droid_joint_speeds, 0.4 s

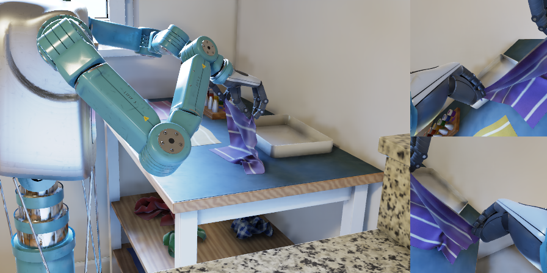R joints 47 31 -32 127 19 -96 42, 539 -181 152, 25 1 -97, 97 4 25, 0, tips 16 42 122, 19 56 125, 4 55 124. L joints 86 17 -81 113 27 -101 86, 533 19 153, 25 1 -97, -97 -4 -25, 0, tips 16 -43 122, 20 -56 125, 4 -52 123. Torso joints 246. Base. Camera 34 -1385 508, 29 91 -31, 96 -29 2

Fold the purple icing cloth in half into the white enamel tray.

[0.31, -0.18, -0.13, -0.02, -0.15, -0.14, 0.06, 1.00, 0.000, 0.000, 0.000, 0.000, 0.000, 0.000, 0.000, 0.000, 0.000, 0.15, 0.19, 0.12, 0.16, -0.03, 0.00, -0.12, 1.00, 0.000, 0.000, 0.000, 0.000, 0.000, 0.000, 0.000, 0.000, 0.000, 0.000, 0.000, 0.000, 0.000]
